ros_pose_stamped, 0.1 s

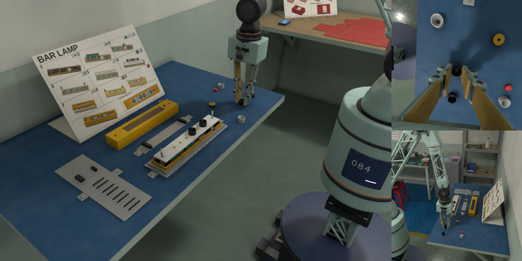R 91 -485 810, -1 0 -100, 0 -100 0, 25. Base. Camera 1061 3 1408, -66 -49 -58, -60 80 0
pose: {position: {x: 0.0907, y: -0.4850, z: 0.8105}, orientation: {x: 1.000, y: 0.002, z: -0.004, w: 0.002}}
gripper: {position: 0.0246}
base: {forward: 0.0000, left: 0.0000, turn_left: 0.000}

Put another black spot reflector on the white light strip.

pose: {position: {x: 0.0907, y: -0.4850, z: 0.8170}, orientation: {x: 1.000, y: 0.002, z: -0.004, w: 0.002}}
gripper: {position: 0.0188}
base: {forward: 0.0000, left: 0.0001, turn_left: 0.000}
